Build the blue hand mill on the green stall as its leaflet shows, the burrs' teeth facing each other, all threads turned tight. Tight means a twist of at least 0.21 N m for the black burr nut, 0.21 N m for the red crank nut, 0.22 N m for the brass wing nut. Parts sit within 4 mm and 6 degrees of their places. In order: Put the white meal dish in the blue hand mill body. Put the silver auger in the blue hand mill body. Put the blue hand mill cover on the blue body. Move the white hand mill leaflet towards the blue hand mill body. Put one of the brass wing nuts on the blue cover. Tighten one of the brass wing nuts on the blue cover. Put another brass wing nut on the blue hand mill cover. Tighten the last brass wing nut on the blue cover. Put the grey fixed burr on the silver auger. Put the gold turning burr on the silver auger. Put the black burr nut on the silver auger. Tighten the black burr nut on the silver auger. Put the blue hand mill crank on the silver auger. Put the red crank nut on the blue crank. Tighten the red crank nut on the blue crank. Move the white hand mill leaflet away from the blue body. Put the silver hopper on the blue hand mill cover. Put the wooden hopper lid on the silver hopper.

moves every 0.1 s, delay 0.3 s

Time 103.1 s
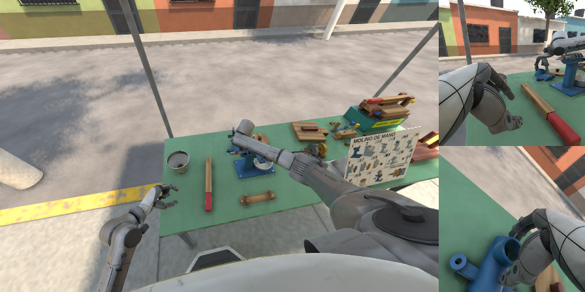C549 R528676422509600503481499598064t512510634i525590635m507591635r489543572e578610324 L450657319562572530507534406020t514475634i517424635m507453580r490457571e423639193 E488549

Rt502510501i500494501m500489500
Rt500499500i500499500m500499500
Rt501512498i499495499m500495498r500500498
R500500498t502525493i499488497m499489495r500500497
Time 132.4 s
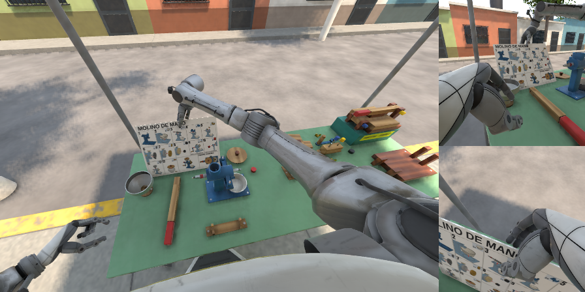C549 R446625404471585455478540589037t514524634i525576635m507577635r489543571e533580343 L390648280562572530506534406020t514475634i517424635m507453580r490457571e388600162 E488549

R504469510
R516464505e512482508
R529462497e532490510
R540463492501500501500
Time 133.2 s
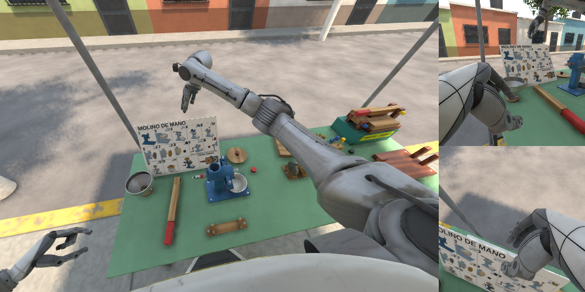C549 R460601406469585457478537590036t514525634i525576635m507577635r489543571e547571348 L384647275563572530506534406020t514475634i517424635m507453580r490457571e389599161 E488549

R554496487503498503500
R555505487503499504500
R555511487504499504500
R554517487505499504500
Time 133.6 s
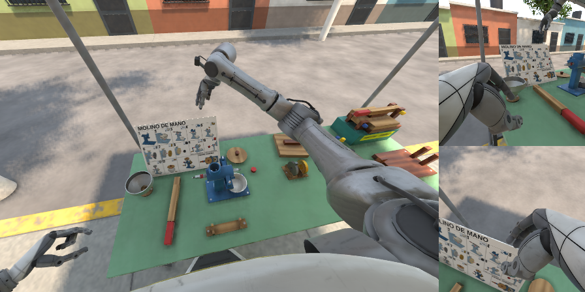C549 R481595402467586462476531592036t514525634i525576635m507577635r489543571e570577345 L383647275563572530506534406020t514475634i517424635m507453580r490457571e388599161 E488549

R552521487505498505500e551520471
R550525487505498505500e549520467
R548527487505499505500e545520464
R547529488506499506500
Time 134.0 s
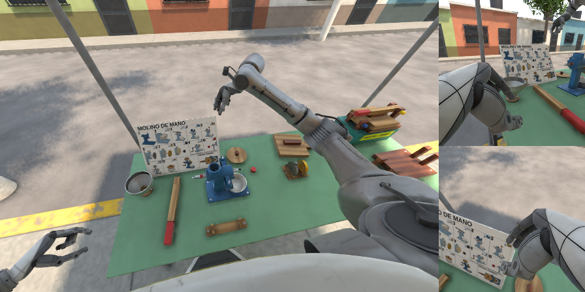C549 R503602397461587468473523594036t514525634i525576635m507577635r489543571e593586335 L383647275563572530506534406020t514475634i517424635m507453580r490457571e388599161 E488549

R546530488506499506500
R546531488507499506500
R545531489507499506500
R545532489507499506500
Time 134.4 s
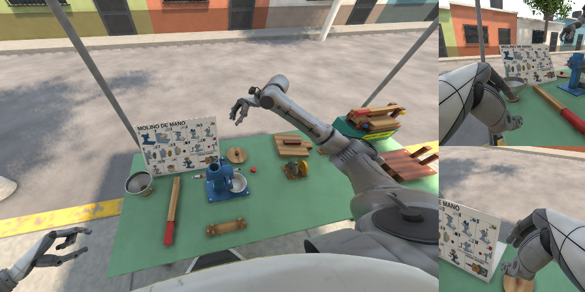C549 R525615392454586476470510595036t514525634i525576635m507577635r489543571e611594318 L383647275563572530506534406020t514475634i517424635m507453580r490457571e388599161 E488549

R545532489508499506500
R545532488508499507500
R546531488509499507500
R547530488509499507500
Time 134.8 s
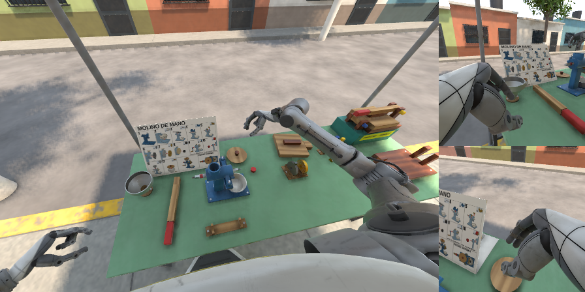C549 R541627389448584484468498595036t514525634i525576635m507577635r489543571e623600299 L383647275563572530506534406020t514475634i517424635m507453580r490457571e388599161 E488549

R547528488510498508500
R547524488510498508500
R546521488510499508500e499515471
R537515490508499507500e494518478
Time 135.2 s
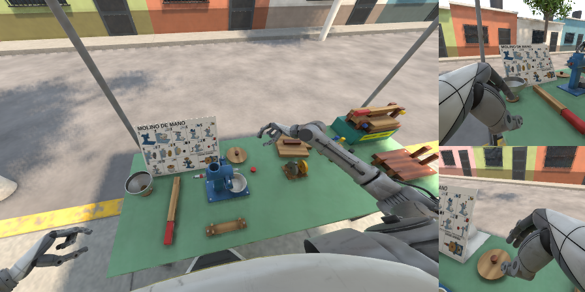C549 R560640385439579494467482593036t514525634i525576635m507577635r489543571e631602283 L383647275563572530506534406020t514475634i517424635m507453580r490457571e388599161 E488549

R526510492506499505500e493514486
R514505496504499503500e496507494
R505501498e498503499
L499500499501500500500
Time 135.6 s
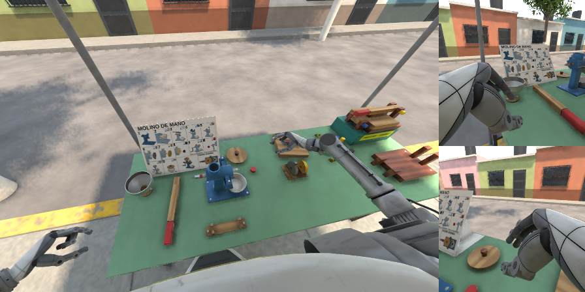C549 R575646381431573503469467589036t514525634i525576635m507577635r489543571e630608273 L383647275563572530506534406020t514475634i517424635m507453580r490457571e387599162 E488549

hold
hold
hold
hold
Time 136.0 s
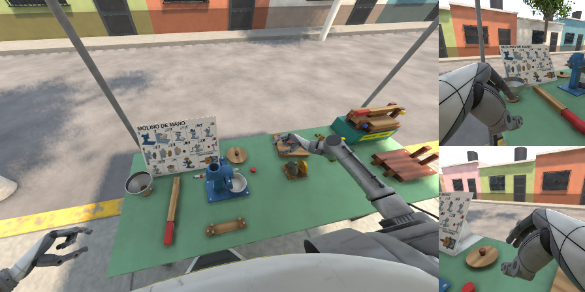C549 R577647381430572504469465589036t514525634i525576635m507577635r489543571e629609272 L383647275563572530506534406020t514475634i517424635m507453580r490457571e388600162 E488549

hold
R499500499
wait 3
B500498500
B501491500
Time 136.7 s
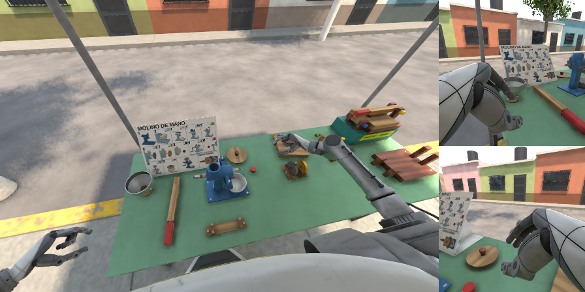C549 R577647381430572504469466589036t514525634i525576635m507577635r489543571e629609272 L383647275563572530506534406020t514475634i517424635m507453580r490457571e388600162 E488549

B501480500
B502468499
B503457499
B504448499
B504441499
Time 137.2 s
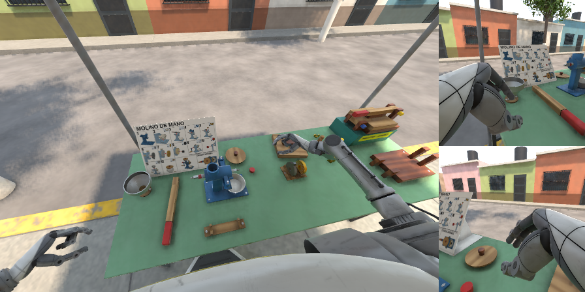C549 R578647381431572504469466589036t514525634i525576635m507577635r489543571e631609272 L384647276563572530506535406020t514475634i517424635m507453580r490457571e390600162 E489549

B504436499
R500499499 B504434499
L501499499 B504433498
B504435498
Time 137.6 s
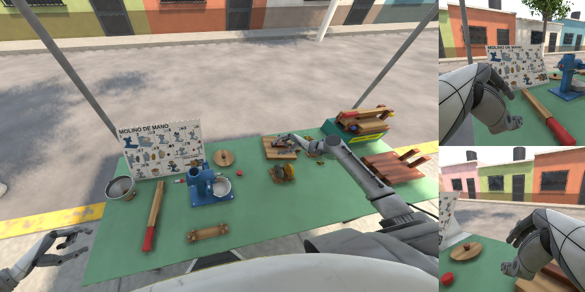C549 R577647381431572504469466589036t514525634i525576635m507577635r489543571e629609272 L383647275563572530506534406020t514475634i517424635m507453580r490457571e388600162 E488549

B504439499
B504446499
B503454499
B503464499
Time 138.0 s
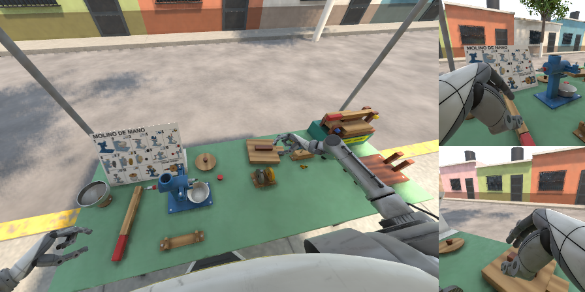C549 R576647381430572504469466589036t514525634i525576635m507577635r489543571e631609273 L382647275563572530506534406020t514475634i517424635m507453580r490457571e390600162 E488549

R497498498500500499500 B502476500
B501488500
hold
hold
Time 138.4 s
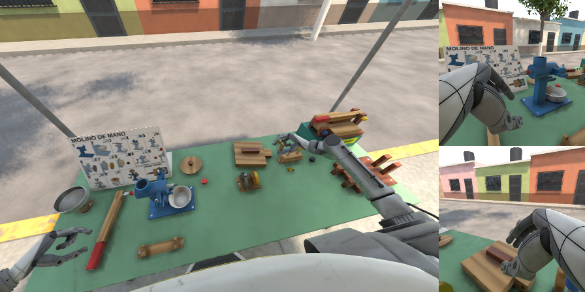C549 R576648381430572503469466589036t514525634i525576635m507577635r489543571e628609272 L382647275562572530506534406020t514475634i517424635m507453580r490457571e386600161 E488549

hold
hold
R506502508498504496500
R511503518496508491500t500503500i500497500m500497500
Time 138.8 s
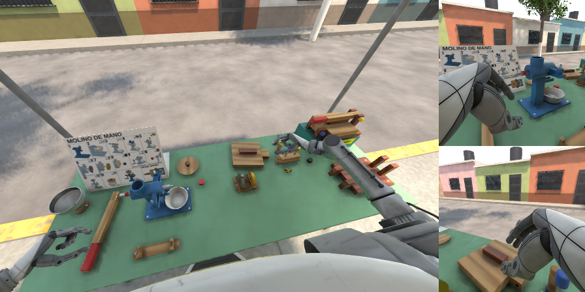C549 R577647381431572504469466589036t514525634i525576635m507577635r489543571e630609272 L383647275563572530506534406020t514475634i517424635m507453580r490457571e388600162 E488549

R516498529495511486500t501504500i500496500m500496500
R520492537494515482500i500496500
R523488542493517479500t501503500i500496500m500496500e502479531
R524488543493518478500t500503500
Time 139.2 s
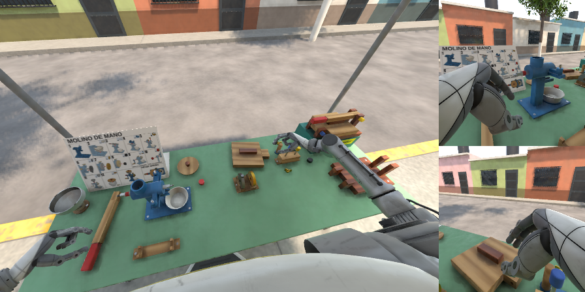C549 R579649386437578505473472592033t515526634i525575635m507575635r489543571e631603277 L383647275563572530506534406020t514475634i517424635m507453580r490457571e388600162 E488549

R524496544493518478500t500506499i500497500
R523507543494518479500t500499500i501500500m500500501
R521521539494516481500t500499500i501500500
R518532533495514483500t500508498i499496499m500496499r500501499
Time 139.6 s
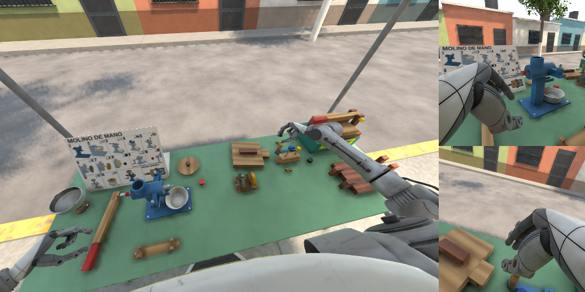C549 R590646404464593507490489599024t515530634i525570635m507571635r489543571e629598292 L383647275563572530506534406020t514475634i517424635m507453580r490457571e388600162 E488549

R514538526496511486500t500499501i500500501m500499500r500500501
R511538520497509488500t500501500i500499500m500498499r500500501
R507531514498506491500t499496501i500502500m500501500r500500501
R505522509499504494500
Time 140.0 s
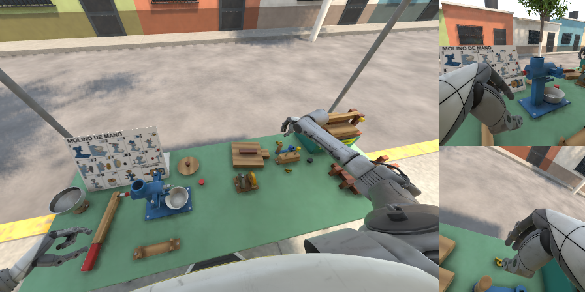C549 R600657419489599502509499600018t516535633i525568635m507569635r489544570e616602307 L383647275563572530506534406020t514475634i517424635m507453580r490457571e388600161 E488549

R503511504i500501500
hold
hold
hold
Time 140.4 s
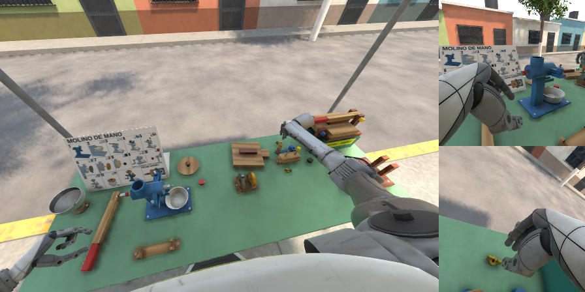C549 R603669425499600499517501599022t515532634i525570635m507569635r489544572e607605313 L383647275563572530506534406020t514475634i517424635m507453580r490457571e388600161 E488549

R497509497500497499500
R494518496500493499500
R495522496501494499500
R497520498501497500500
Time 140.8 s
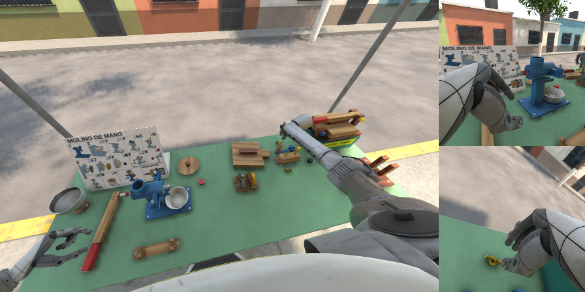C549 R603670425500600500515500599022t515531634i526570635m507570635r489544572e606605313 L383647275563572530506534406020t514475634i517424635m507453580r490457571e388600161 E488549

R499518498
R500514499
R500508499
R500502499
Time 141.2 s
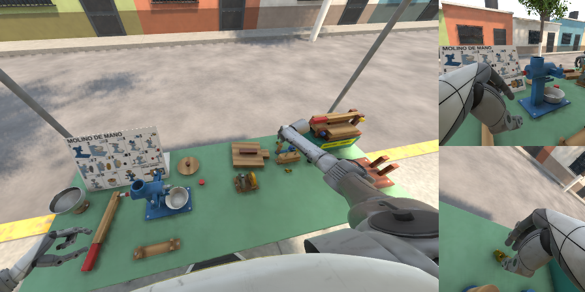C549 R601679424500600500509500600022t515531634i526570635m507570635r489544572e603608313 L383647275563572530506534406020t514475634i517424635m507453580r490457571e388600161 E488549

hold
hold
Rt500503500i500497500m500498500
Rt501504500i500496500m500496500
Ri500496500
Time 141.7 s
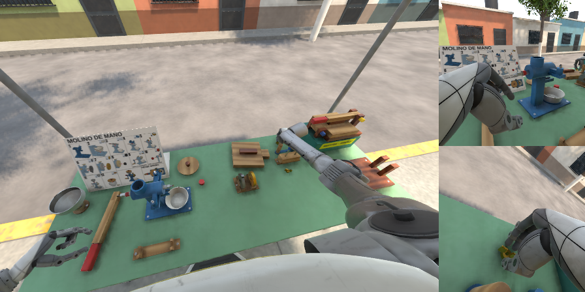C549 R601682424500600500509500600022t515531634i526570635m507570635r489544572e602608313 L383647275563572530506534406020t514475634i517424635m507453580r490457571e388600161 E488549

Rt501504500i500496500m500496500
Ri500496500m500496500
Rt500503500i500496500m500496500
Rt500503500i500495500m500496500
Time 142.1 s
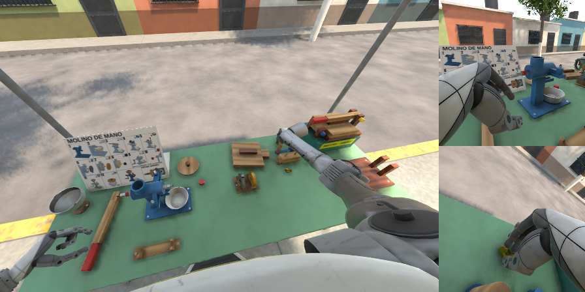C549 R601682424500600500509500600012t516536634i526564635m507565635r489544572e602608313 L383647275563572530506534406020t514475634i517424635m507453580r490457571e388600161 E488549

Rt500503500i500495500m500496500
Rt500503500i500495500m500496500
Rt501504500i500495500m500495500
Rm500501500
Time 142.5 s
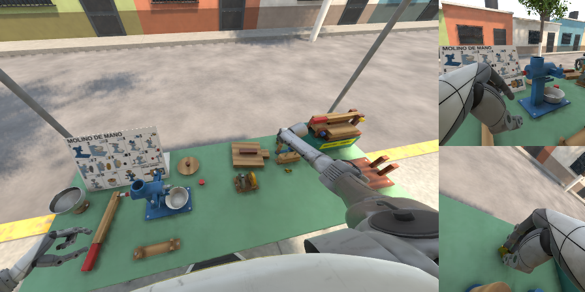C549 R601682424500600500509500600005t517539634i526560636m507561635r489544572e602608313 L383647275563572530506534406020t514475634i517424635m507453580r490457571e388600161 E488549

Rt500501499i499498499m500499499
Rt500505498i499497498m500497498r500500498
Rt501507497i499496498m500496498r500500497
Rt500507498i499497499r500500497
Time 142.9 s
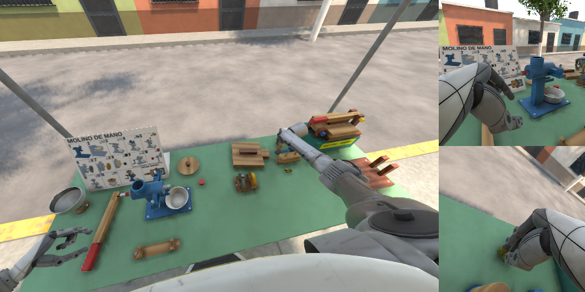C549 R601682424500600500509500600001t517541634i526557636m507559635r489544572e602608314 L383647275563572530506534406020t514475634i517424635m507453580r490457571e388600161 E488549

Rt500507498r500500497
Rt500504499m499497499r500500497
Rt500504499r500500497
Rt500504499r500501497
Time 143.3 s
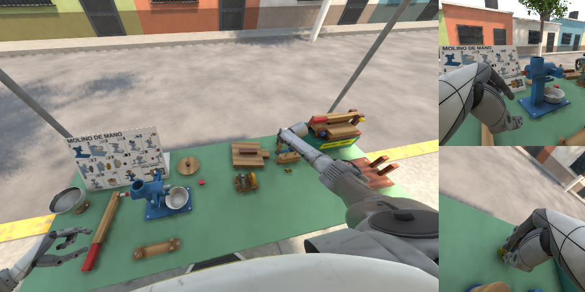C549 R601682424500600500509500600001t517541634i526556635m507559635r489544568e602608314 L383647275563572530506534406020t514475634i517424635m507453580r490457571e388600161 E488549

Rt500504499m500498499
hold
hold
hold
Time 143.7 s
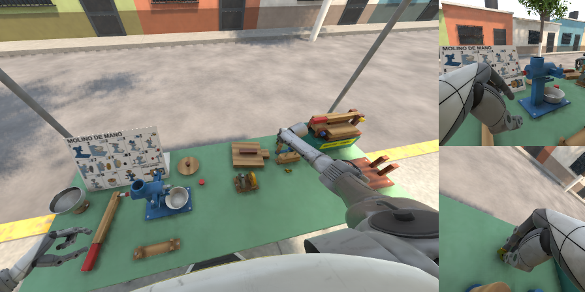C549 R601682424500600500509500600001t517541634i525556635m507559635r489545564e602608314 L383647275563572530506534406020t514475634i517424635m507453580r490457571e388600161 E488549

hold
R500494499
R500483499t500505499
R496471497500499501500t500505498
R488463493500497502500t500506498m500497499
R480458489501496503500t500506498r500501499
R473457485501495505500t500507498i499497499e523490488
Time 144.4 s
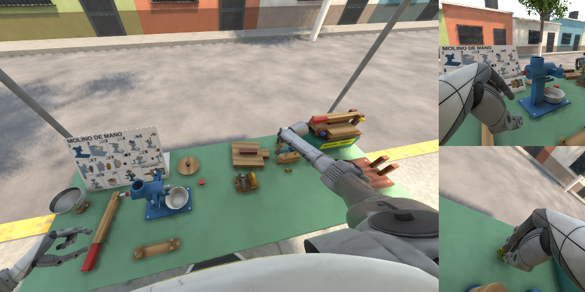C549 R601677424500600501509499600001t517541634i525556635m507559635r489545564e605607312 L383647275563572530506534406020t514475634i517424635m507453580r490457571e388600161 E488549

R469458483500495506500t500507498r500501498
R467458482500494506500t500507498
R465459482501494506500t500507498
R465461481501494506500t500506498
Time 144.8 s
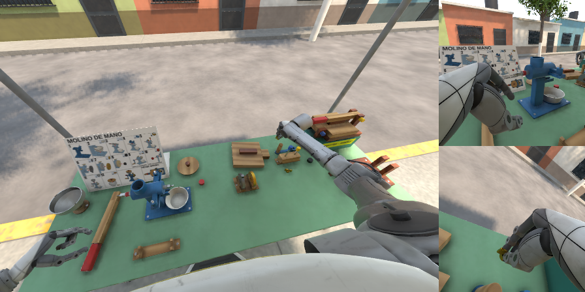C549 R590658418495600502503498600001t517541634i525556635m507559635r489546563e614604306 L383647275563572530506534406020t514475634i517424635m507453580r490457571e388600161 E488549

R464462481501493506500t500506498
R462464480500493507500t500506498
R462465480500493507500t499507498
R461467479501493507500t499507498
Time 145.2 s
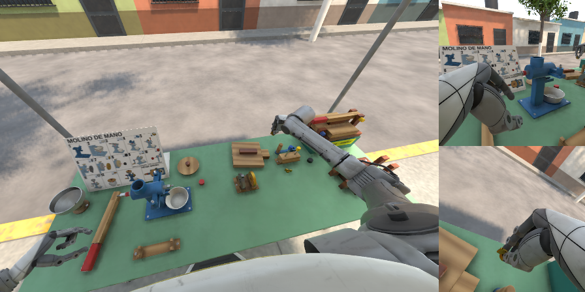C549 R577644412488599503496496600001t517541634i525556635m507559635r489546562e619601303 L383647275563572530506534406020t514475634i517424635m507453580r490457571e388600161 E488549

R459469479501493507500t499507498
R458471478501492507500t499506498
R457472478501492507500t499506498m500496498
R456475477501492508500t499506498
